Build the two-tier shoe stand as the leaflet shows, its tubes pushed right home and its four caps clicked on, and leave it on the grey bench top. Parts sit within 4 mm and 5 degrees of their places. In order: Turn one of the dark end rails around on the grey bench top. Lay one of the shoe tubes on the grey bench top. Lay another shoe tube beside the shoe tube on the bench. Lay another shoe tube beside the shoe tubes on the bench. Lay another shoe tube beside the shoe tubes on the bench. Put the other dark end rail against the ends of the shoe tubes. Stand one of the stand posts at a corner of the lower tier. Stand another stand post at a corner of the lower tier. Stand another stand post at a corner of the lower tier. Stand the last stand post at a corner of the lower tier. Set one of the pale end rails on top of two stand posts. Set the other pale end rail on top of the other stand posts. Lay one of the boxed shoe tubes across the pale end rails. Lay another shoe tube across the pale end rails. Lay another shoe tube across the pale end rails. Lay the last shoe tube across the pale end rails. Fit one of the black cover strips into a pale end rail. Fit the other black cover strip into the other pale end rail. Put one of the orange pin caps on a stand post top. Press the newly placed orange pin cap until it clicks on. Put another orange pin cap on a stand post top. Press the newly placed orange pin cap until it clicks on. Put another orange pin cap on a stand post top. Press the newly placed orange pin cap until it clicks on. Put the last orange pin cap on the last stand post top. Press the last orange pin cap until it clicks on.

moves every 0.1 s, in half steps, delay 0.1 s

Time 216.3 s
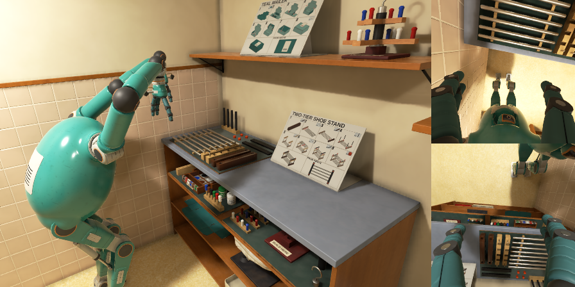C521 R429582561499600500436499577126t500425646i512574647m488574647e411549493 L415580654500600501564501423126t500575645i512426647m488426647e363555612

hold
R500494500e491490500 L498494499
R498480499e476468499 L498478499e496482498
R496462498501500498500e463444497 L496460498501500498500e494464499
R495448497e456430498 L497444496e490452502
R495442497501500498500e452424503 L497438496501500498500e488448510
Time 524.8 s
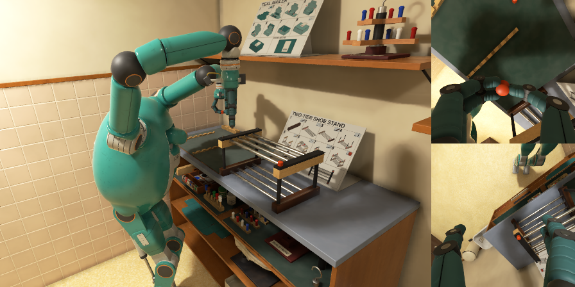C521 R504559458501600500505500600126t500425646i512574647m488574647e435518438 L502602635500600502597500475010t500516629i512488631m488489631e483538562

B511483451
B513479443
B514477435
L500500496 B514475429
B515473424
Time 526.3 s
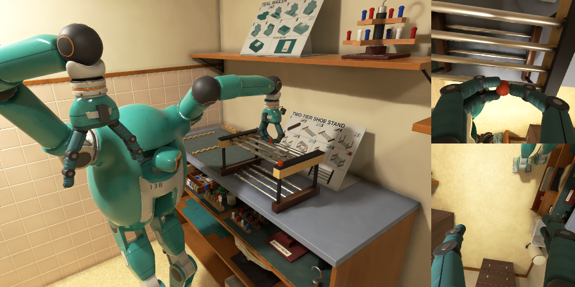C521 R432559374501600500570500572126t500425646i512574647m488574647e368518405 L547602508502600502556501417010t500516629i512488631m488489630e485539467

B504494482
hold
hold
hold
hold
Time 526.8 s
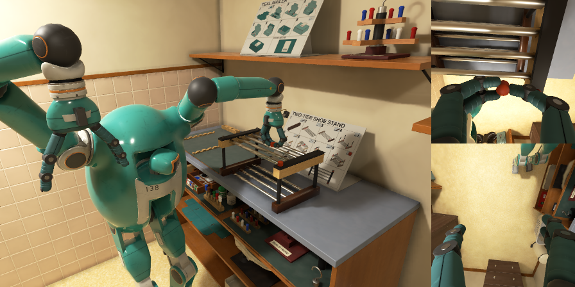C521 R426559371500600500573500568126t500425646i512574647m488574647e361518405 L547602500502600502552501415010t500516629i512488631m488489630e482539460

hold
hold
hold
hold
L522504500
L549508500
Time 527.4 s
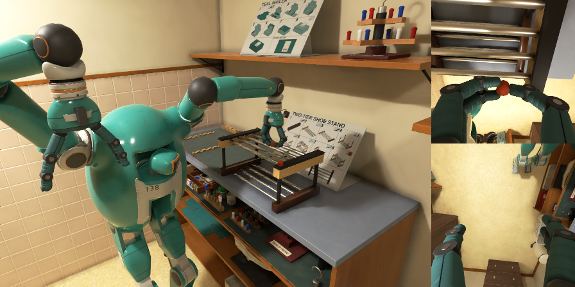C521 R426559371500600500573500568126t500425646i512574647m488574647e362518405 L547602500502600502552501415010t500516629i512488631m488489630e482539460

L575512502
L594514503
L602514503
L602514503
L600514502
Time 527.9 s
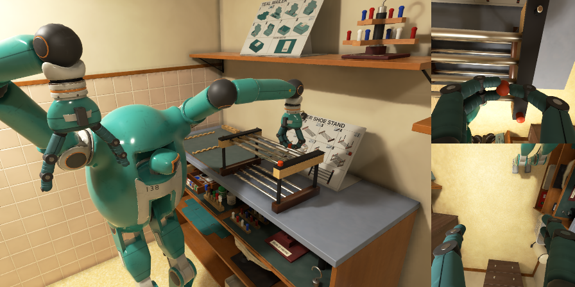C521 R426559371500600500573500568126t500425646i512574647m488574647e361518405 L567605500501600502552501415010t500516629i512488631m488489630e500542465

L595514500
L575512502
L553508501
L526502500
L508500499
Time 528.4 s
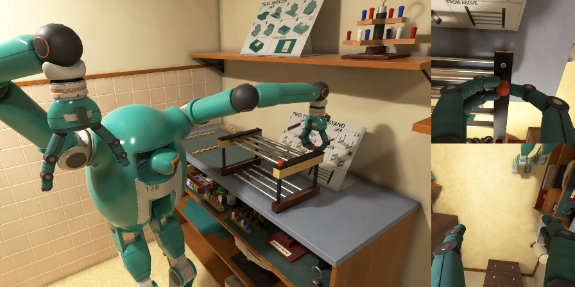C521 R426559371500600500573500568126t500425646i512574647m488574647e361518405 L589608501501600502552501415010t500516629i512488631m488489630e518548475

hold
hold
L510502509
L519504517502500502500
L522504523
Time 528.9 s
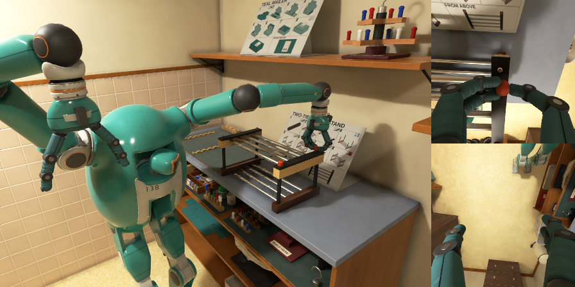C521 R426559371500600500573500568126t500425646i512574647m488574647e361518405 L591609501502600502552501415010t500516629i512488631m488489630e519548477

L517504519502500502500
L510508511
L503512504
L500516500
L500516500
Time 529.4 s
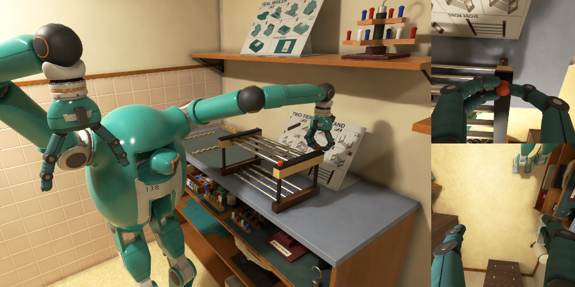C521 R426559371500600500573500568126t500425646i512574647m488574647e362518405 L595611505500600503552503415010t500516629i512488631m488489630e523550480

L500512500
hold
hold
hold
Lt500498499i500504498m500503498
Lt500499500i500500501m500500501
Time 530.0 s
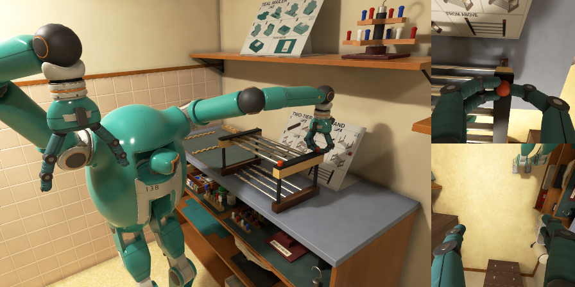C521 R426559371500600500573500568126t500425646i512574647m488574647e362518405 L594612505501600503552503415010t500516629i512489630m488489630e523551480

Lt500501500i500498500m500498500
Lt500503500i500497500m500497500
Lt500504500i500496500m500496500
Lt500508500i500490500m500490500
Lt500514500i500486500m500485500
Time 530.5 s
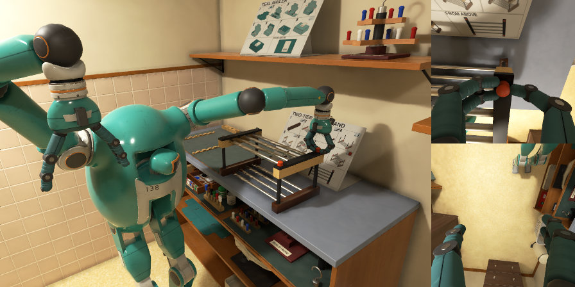C521 R426559371500600500573500568126t500425646i512574647m488574647e362518405 L595613505500600503552503415015t500519629i512486630m488487630e523552480

Lt500515500
Lt500507500
Lt500499500
hold
hold
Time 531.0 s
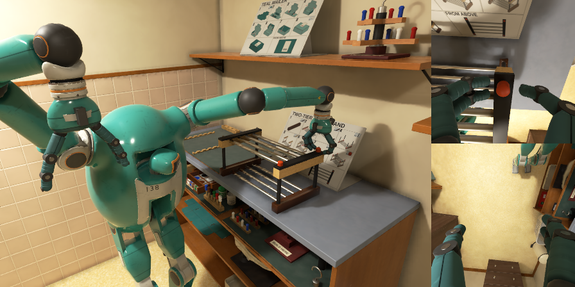C521 R426559371500600500573500568126t500425646i512574647m488574647e361518405 L595613505500600503552503415043t500532629i512473630m488472630e523552480

hold
hold
L502506500t500505502i500495502m500495502
L507518503498500500500
L507530505496500501500t500504501
L507538505i500498500
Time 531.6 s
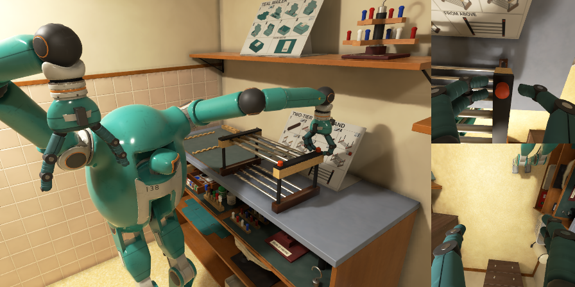C521 R426559371500600500573500568126t500425646i512574647m488574647e361518405 L595614505500600503552502415047t500533631i512469632m488469632e524552480

L504546501
L502554500
L498552500
L500540500
L500530500
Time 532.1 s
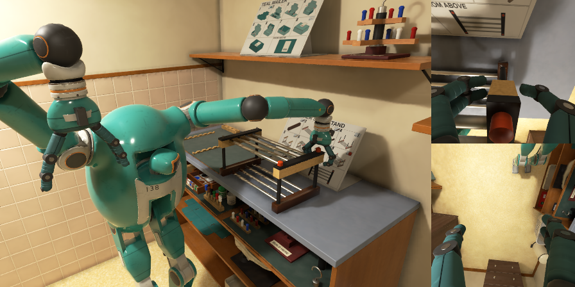C521 R426559371500600500573500568126t500425646i512574647m488574647e361518405 L596627506500600502552501415050t500534631i512467632m488467632e526559480

L500524500
L500524500
L500528500
L500530500
L500528500
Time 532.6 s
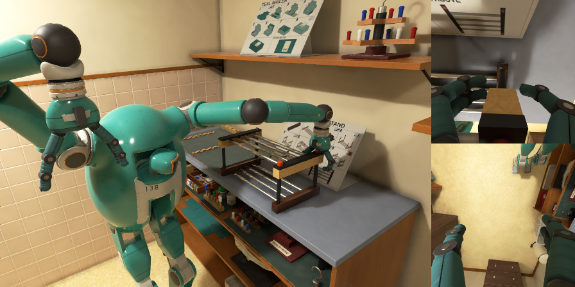C521 R425559371500600500573500568126t500425646i512574647m488574647e361517405 L596631506501600501552501415050t500534631i512467632m488467632e526561480

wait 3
L500530502
L500532502
hold
hold
L510510511
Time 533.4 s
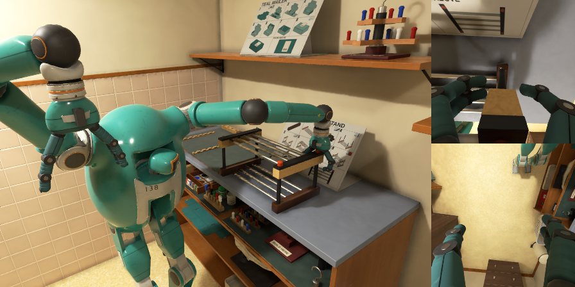C521 R425560371500600500573500568126t500425646i512574647m488574647e362518405 L596631506501600501552501415050t500534631i512467632m488467632e527562480

L520486523
L532454535
L537420540
L538404544
L536410549t500496499i500504499m500504499
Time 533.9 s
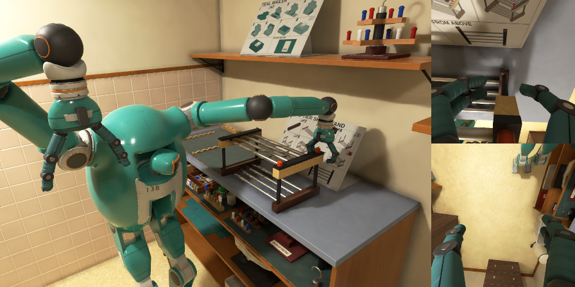C521 R426559371500600500573500568126t500425646i512574647m488574647e361518405 L602622512500600501552501415050t500534631i512467632m488467632e531558487

L537430563t500495499i500505499m500505499
L533454580
L518478596i500505499m500504499
L499494606t500497499i500501499m500501499
L477508603t500495499i500502499m500503499
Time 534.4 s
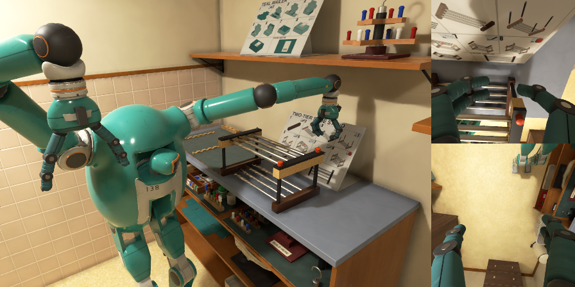C521 R426559371500600500573500568126t500425646i512574647m488574647e361518405 L610606531500600502552501415040t500530630i512472631m488472631e539553507

L457518594t500499500m500501500e495480509
L440528579500500500500t500498499i500503499m500503499e490478489
L432534566t500496499i500505499m500504499e489486480
L443532550t500494498i500505499m500505498
L459522535t500501501i500499501m500500501
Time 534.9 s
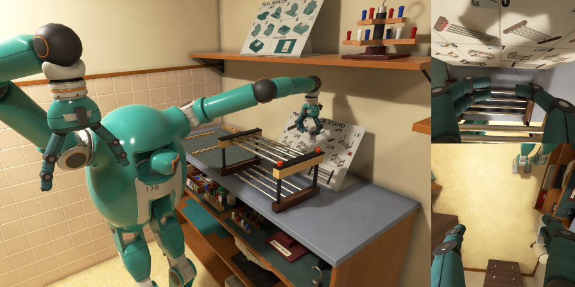C521 R426559371500600500573500568126t500425646i512574647m488574647e362518405 L598611555500600501552501415033t500526628i512475630m488475630e538549509

L479514518t500499500i500501500m500502500
L493506505500500500500t500502501i500499501m500499501
Lt500501501m500499501
Li500499501
hold
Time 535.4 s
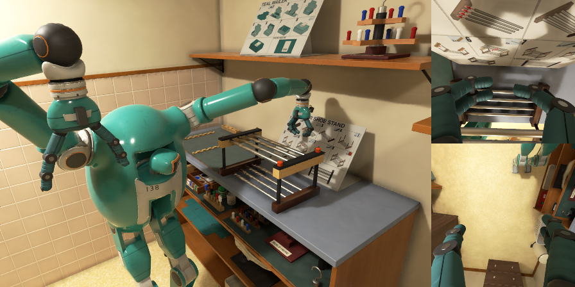C521 R426559371500600500573500568126t500425646i512574647m488574647e361518405 L592614560501600501552500415031t500524629i512477630m488477630e538548508

B495501500
B486502500
B476504500
B467506500
B458507500
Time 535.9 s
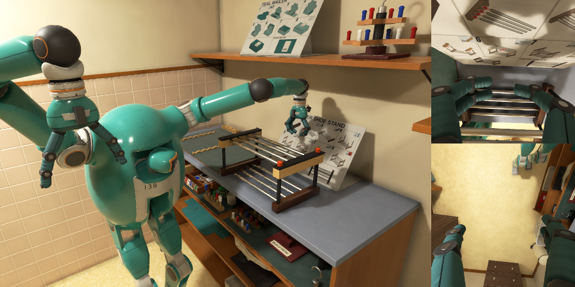C521 R422559377500600500573500568126t500425646i512574647m488574647e359518409 L589614565500600501552501415032t500525630i512476631m488476631e535548512

B451508501
B445509501
B439510500
B435511500
B432511500
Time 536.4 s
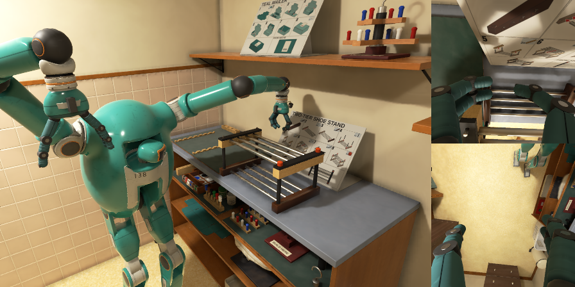C521 R406559401500600500573500569126t500425646i512574647m488574647e344518432 L572614590500600501553501415032t500525630i512476631m488476631e520548535

B431512500
B432512500
B434511501
B437510501
B441509500
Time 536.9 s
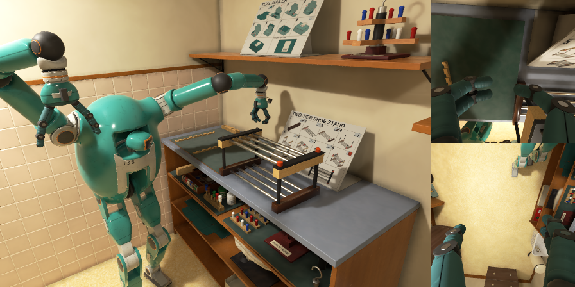C521 R386559433500600500573500569126t500425646i512574647m488574647e323518463 L552614622500600501553500415032t500525630i512476631m488476631e499548567

B447509500
B454508500
B462507500
B471505500
B481503500
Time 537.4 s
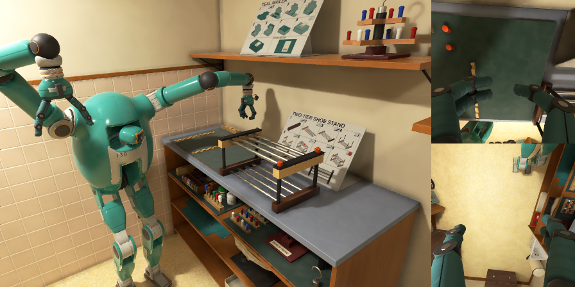C521 R371559454500600499573500569126t500425646i512574647m488574647e308518486 L537614643501600501553500415032t500525630i512476631m488476631e484548590

B490501500
hold
L503500495
hold
hold
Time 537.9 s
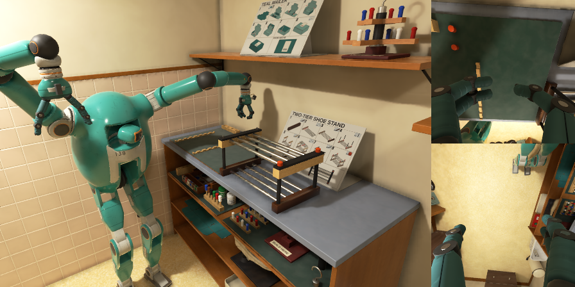C521 R370559456500600500573500569126t500425646i512574647m488574647e305518490 L536614645500600501553501415032t500525630i512476631m488476631e481548594

hold
L499512518500492500500
L498528539500482500500
L497542559500474500500
L498550573500468500500
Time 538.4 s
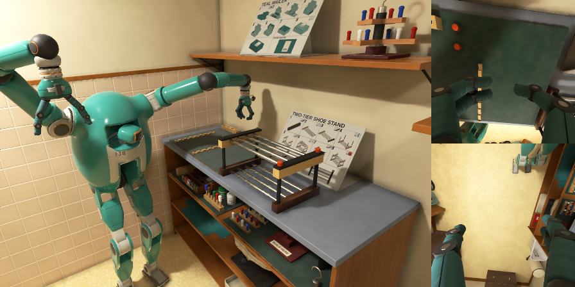C521 R369559457500600500573500569126t500425646i512574647m488574647e305518490 L535617651500600501560501420032t500525630i512476631m488476631e482550596

L495556582500464500500
L495558584500464500500
L497556584500464500500
L497556584500464498500
L495556584500464498500
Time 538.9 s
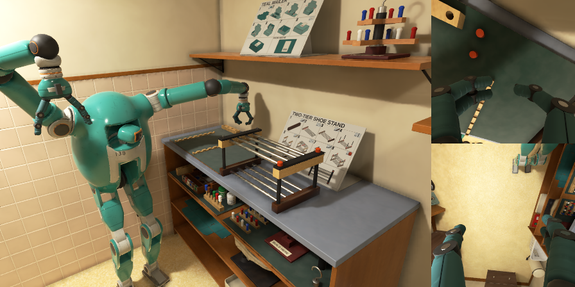C521 R369559457500600500573500569126t500425646i512574647m488574647e305518490 L534632673500600501583501444032t500525630i512476631m488476631e488560613

L495556584500464500500
L497556580500464500500
L498552575500466500500
L498540561500474498500e490548562
L497528543500482498500e491542542
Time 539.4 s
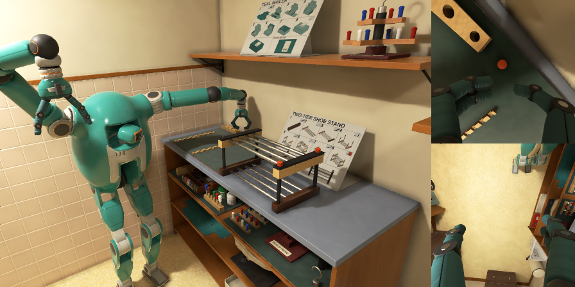C521 R369559457500600500573500569126t500425646i512574647m488574647e305518490 L533647694500600500596500473032t500525630i512476631m488476631e487573635

L499516520
L501504506502496500500
hold
L500500498500500500500
L500502500
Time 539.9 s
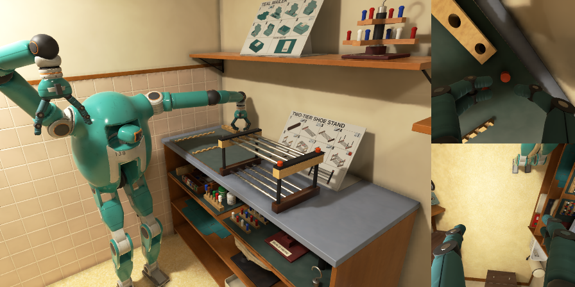C521 R369559457500600500573500569126t500425646i512574647m488574647e305518490 L533649698500600501598500479032t500525630i512476631m488476631e486579640

L506516499
L512530498e495536509
L510540498e495548509
L506542499e495544507
L502538500e495538505
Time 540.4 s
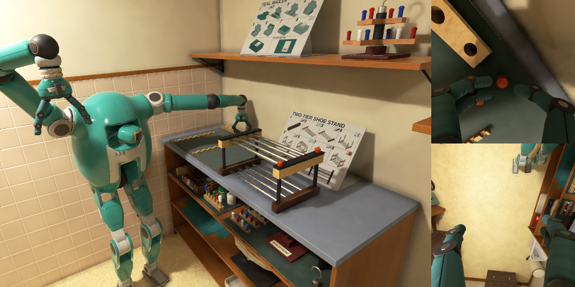C521 R370559457500600500573500569126t500425646i512574647m488574647e305518490 L535656698500600501598500479032t500525630i512476631m488476631e485585642

L500530500e493532505
L500518500e494520503
hold
hold
hold
